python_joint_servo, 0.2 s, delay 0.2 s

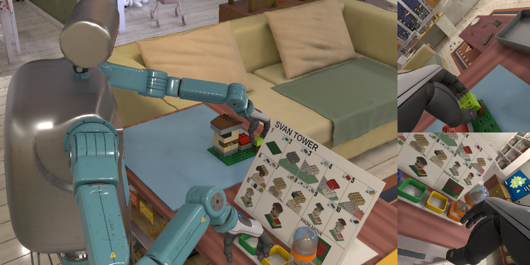R joints -2 60 -1 138 37 -78 42, 385 -321 947, 0 0 -100, 100 0 0, 57, tips 15 10 124, 21 83 125, 4 83 125. L joints 64 30 -61 57 33 -58 50, 663 317 865, -1 0 -100, -94 -34 1, 26, tips 15 -25 124, 21 -66 125, 4 -67 125. Torso joints 337. Base. Camera 22 -1228 1852, 23 84 -50, 97 -26 1
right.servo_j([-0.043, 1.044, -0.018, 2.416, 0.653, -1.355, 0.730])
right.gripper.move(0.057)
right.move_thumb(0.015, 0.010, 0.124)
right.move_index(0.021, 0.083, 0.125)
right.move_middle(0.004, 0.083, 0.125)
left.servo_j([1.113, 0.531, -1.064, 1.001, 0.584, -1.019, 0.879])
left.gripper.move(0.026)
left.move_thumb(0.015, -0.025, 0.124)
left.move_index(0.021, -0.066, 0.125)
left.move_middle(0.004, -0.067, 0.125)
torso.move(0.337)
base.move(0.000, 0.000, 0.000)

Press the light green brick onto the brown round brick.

right.servo_j([-0.041, 1.044, -0.019, 2.416, 0.653, -1.355, 0.730])
left.servo_j([1.099, 0.519, -1.064, 0.969, 0.576, -0.979, 0.872])
left.gripper.move(0.011)
left.move_thumb(0.017, -0.044, 0.119)
left.move_index(0.021, -0.052, 0.121)
left.move_middle(0.005, -0.061, 0.123)
